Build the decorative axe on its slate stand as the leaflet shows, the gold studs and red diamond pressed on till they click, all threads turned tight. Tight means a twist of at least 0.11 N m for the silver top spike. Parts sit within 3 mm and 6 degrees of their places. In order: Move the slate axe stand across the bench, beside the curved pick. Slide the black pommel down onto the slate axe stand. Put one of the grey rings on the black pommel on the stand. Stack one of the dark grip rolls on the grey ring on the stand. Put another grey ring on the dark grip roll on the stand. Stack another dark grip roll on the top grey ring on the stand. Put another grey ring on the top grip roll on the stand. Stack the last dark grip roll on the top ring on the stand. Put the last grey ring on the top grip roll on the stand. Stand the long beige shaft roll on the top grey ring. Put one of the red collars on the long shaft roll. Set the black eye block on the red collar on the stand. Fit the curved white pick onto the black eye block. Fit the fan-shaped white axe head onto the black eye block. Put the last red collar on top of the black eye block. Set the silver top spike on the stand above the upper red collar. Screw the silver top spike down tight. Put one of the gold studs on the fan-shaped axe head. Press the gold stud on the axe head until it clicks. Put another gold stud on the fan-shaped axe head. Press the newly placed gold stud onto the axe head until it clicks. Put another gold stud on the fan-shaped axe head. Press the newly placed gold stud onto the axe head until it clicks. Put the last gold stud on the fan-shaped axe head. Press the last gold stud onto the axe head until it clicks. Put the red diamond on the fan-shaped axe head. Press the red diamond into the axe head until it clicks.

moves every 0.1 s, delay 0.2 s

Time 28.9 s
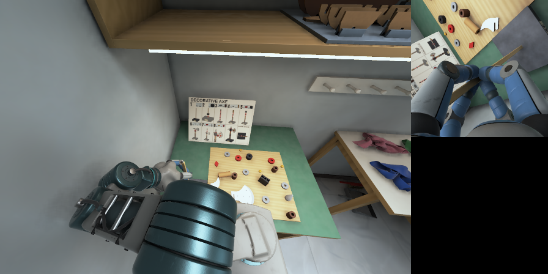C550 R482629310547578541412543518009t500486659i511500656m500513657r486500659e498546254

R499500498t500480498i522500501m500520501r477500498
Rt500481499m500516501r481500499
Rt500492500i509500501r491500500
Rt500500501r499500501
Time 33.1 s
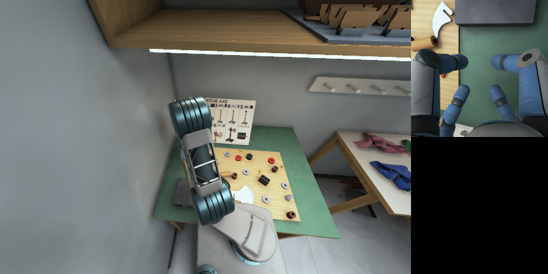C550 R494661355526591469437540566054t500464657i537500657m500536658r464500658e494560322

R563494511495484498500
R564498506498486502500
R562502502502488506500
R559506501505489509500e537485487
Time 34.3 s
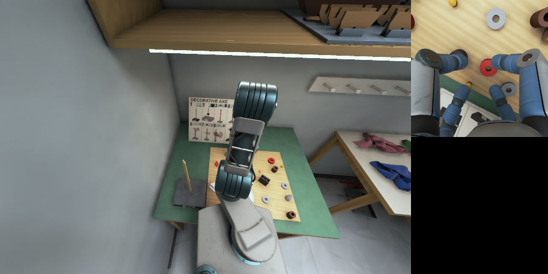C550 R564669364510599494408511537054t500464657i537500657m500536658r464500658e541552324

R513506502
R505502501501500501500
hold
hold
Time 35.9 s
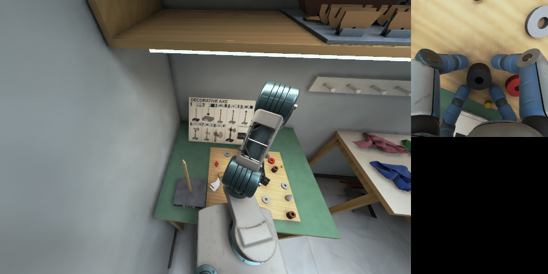C550 R573684366500600500407500536050t500466658i535500657m500535658r465500658e554557333

Rt500504499i495500498m500494498r506500498
Rt500505497i492500496m500491495r509500495
Rm500490495
Rm500491496
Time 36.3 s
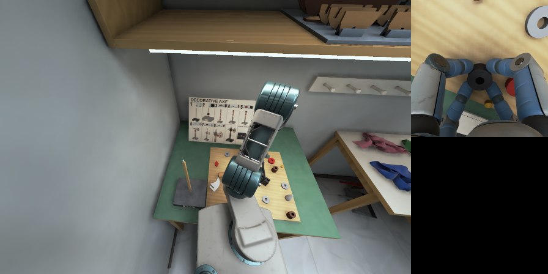C550 R573684366500600500407500536034t500474658i527500657m500527658r474500658e554557333

Rr508500497
hold
hold
R500495500
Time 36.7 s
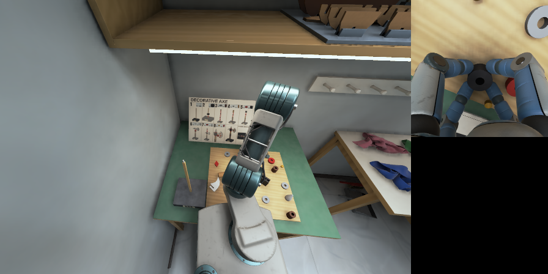C550 R573684366500600500407500536034t500474657i527500657m500526657r474500657e554557333

R499488500
R492481500500501500500
R482477500500502500500
R466477499500503500500
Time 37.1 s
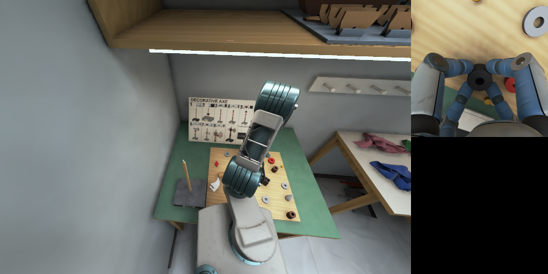C550 R572679366500600500407500536034t500474657i527500657m500526657r474500657e551555330

R453479498500504500500
R444481496
R441480495
R440478493
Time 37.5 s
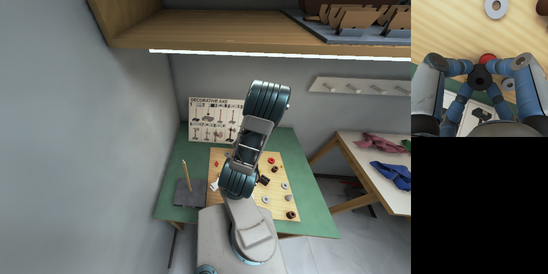C550 R554670365501600501409500540034t500474657i527500657m500526657r474500657e537550321

R441475491499498501500e464494468
R443472489499495501500
R446470487500492501500
R449467485500488500500
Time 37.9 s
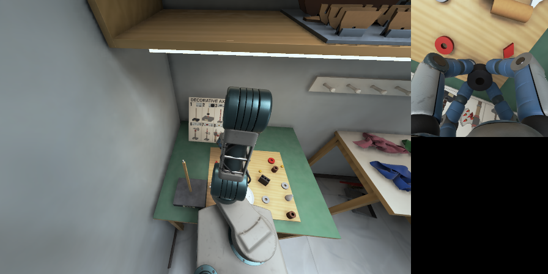C550 R529660362500600500407500538034t500474657i527500657m500526657r474500657e522547307

R450464484499485500500
R451462484499482500500
R454461483499480501500
R456459482499477501500
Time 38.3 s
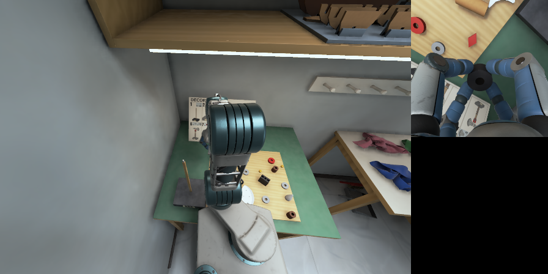C550 R508645355501600501402501518034t500474657i527500657m500526657r474500657e515546291

R458457482499475501500
R460457482499472500500
R463457481500470500500e499500486
R466458480499469500500e499500489
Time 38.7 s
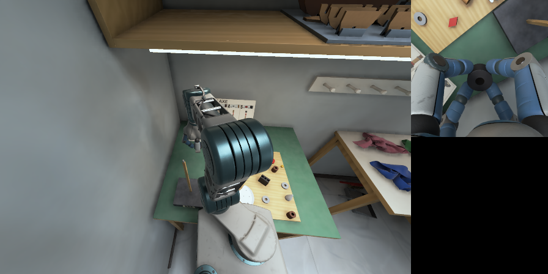C550 R490627347501600500401501483034t500474657i527500657m500526657r474500657e515546281

R468458479499468501500
R472459480499466501500
R476461479499465500500
R481464478500465500500
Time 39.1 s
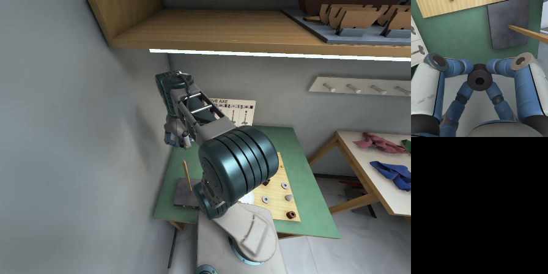C550 R476610338500600500419500441034t500474657i527500657m500526657r474500657e515547277

R487467477500465500500
R495472475500464500500
R502476471499464500500e513503491
R515483468499467500500
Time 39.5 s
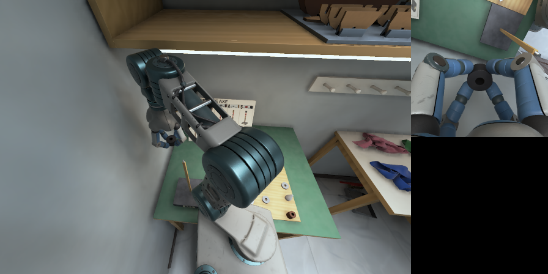C550 R470595328500600501458501409034t500474657i527500657m500526657r474500657e518547276

R525491466499470500500
R529501472499477500500
R526509479499484500500
R517512488499492499500
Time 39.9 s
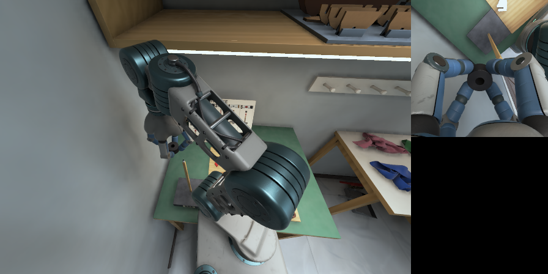C550 R478591315499600501500501400034t500474657i527500657m500526657r474500657e529551269

R508510495500497499500
R502505499
hold
R501500500
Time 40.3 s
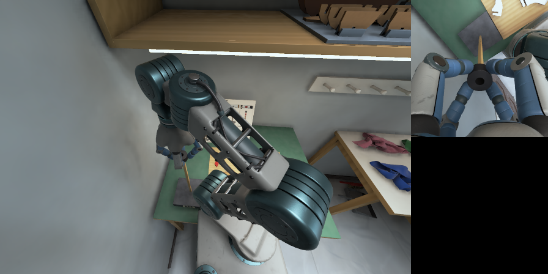C550 R483595311500600500507500400034t500474657i527500657m500526657r474500657e534554265

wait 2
R500502500t500503499i494499498m500493498r506499498
R501504500i495499498m500495498r504499498
R501507500t500502500i496499499r503499499
R501509501i497499499m500496499r503499499
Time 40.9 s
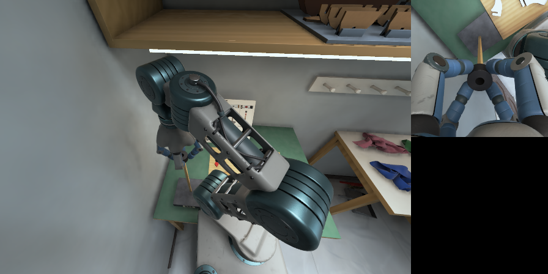C550 R483596311500600500507500400034t500474657i527500657m500527657r474500657e534554265

R501511501t500501500i497499499r503499499
R500513500i497499499m500497499r503499499
R500518500i497499499r502499499e503503497
R500523500499499500500i498499499e503502497
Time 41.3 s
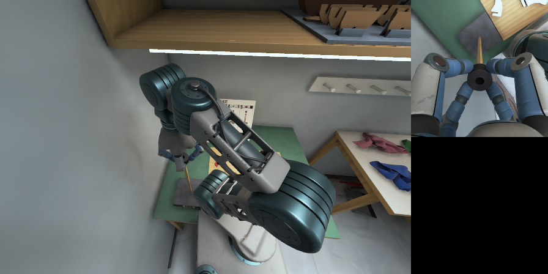C550 R484600311500600500507500400035t500473657i527500657m500527657r473500657e535555264

R500527500498500499500i498499499m500497499r502499499e499500499
R500528500496500496500i498499499r502499499e489495499
R499526501493500491500i498499499e482489514
R497523502489500487500i498499499e477483530
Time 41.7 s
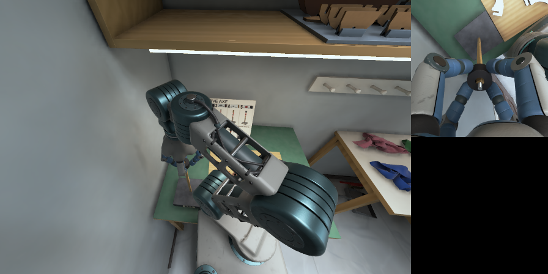C550 R484610311502600498507498400035t500473657i527500657m500527657r473500657e533554264

R497521504487500485500i498499499
R498520504486500484500i498499499
R497522502487500485500i498499499
R498525502489500487500
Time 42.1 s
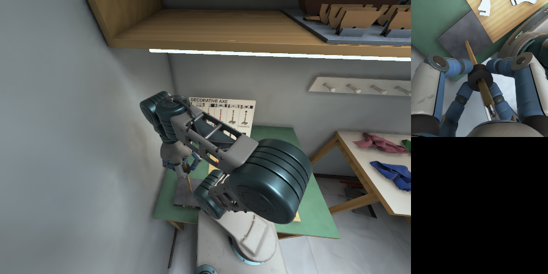C550 R483619311521596482505480402035t500474657i527500657m500528658r473500657e521547278

R499528502494500493500i497499499r502500500
R499532501498500497500i497499499
R500534500m500495498
R500535500e485501509
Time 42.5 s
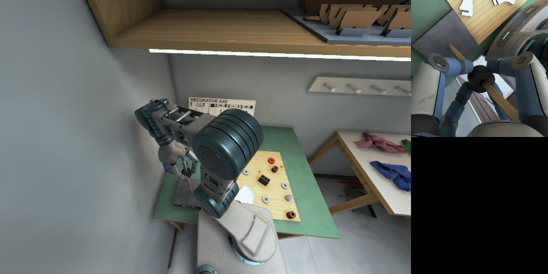C550 R483630312535588469501467406036t500474657i528500657m500529658r473500657e510546289

R500535500e483502509
R500535500
R500534501
R500534501
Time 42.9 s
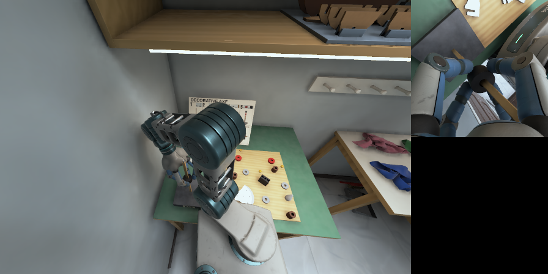C550 R483645312536588469501466406036t500474657i528500657m500528658r473500657e503547294

R500535500
R500535500
R500534501
R500533501
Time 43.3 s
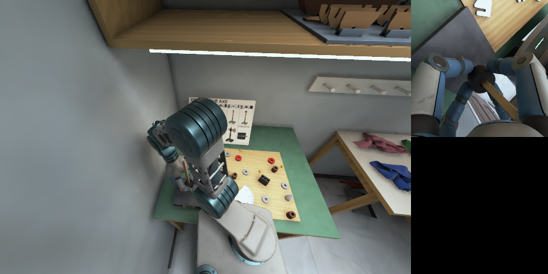C550 R483660312536588469501466406036t500474657i528500657m500529658r473500657e495550301

R500528500
R500522500
R500515500
R500509501i498500500m500496499
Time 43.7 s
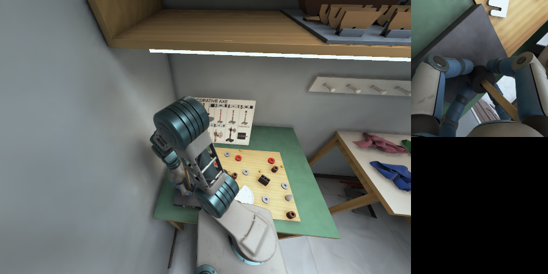C550 R483673312536588469501466406036t500474657i528500657m500529658r473500657e488554308

R500505500t500501500i499500500m500499500r501500500
R500503500500500500500t500499500i501500500m500501500r498500500
Rt500496501i503500500m500503500r496500501
Rt500494500i505500499m500505499r494500500
